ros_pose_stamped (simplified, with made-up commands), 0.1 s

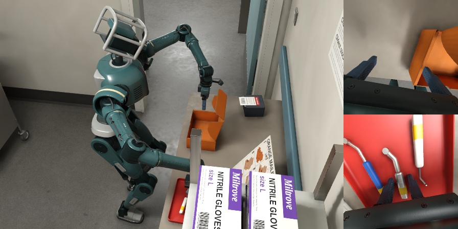R 489 -405 19, -1 0 -100, -100 6 1, 32. L 446 196 92, 1 -10 -99, 2 -99 10, 110. Base. Camera 606 -1357 1410, -17 72 -67, 98 20 -3
right_pose: {position: {x: 0.4895, y: -0.4054, z: 0.0193}, orientation: {x: 0.687, y: -0.726, z: -0.002, w: 0.003}}
right_gripper: {position: 0.0320}
left_pose: {position: {x: 0.4458, y: 0.1957, z: 0.0925}, orientation: {x: 0.999, y: 0.008, z: 0.003, w: 0.051}}
left_gripper: {position: 0.1100}
base: {forward: 0.0000, left: 0.0000, turn_left: 0.000}

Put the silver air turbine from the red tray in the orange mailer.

right_pose: {position: {x: 0.4893, y: -0.4055, z: 0.0195}, orientation: {x: 0.687, y: -0.727, z: -0.002, w: 0.003}}
right_gripper: {position: 0.0288}
left_pose: {position: {x: 0.4458, y: 0.1956, z: 0.0925}, orientation: {x: 0.999, y: 0.008, z: 0.003, w: 0.051}}
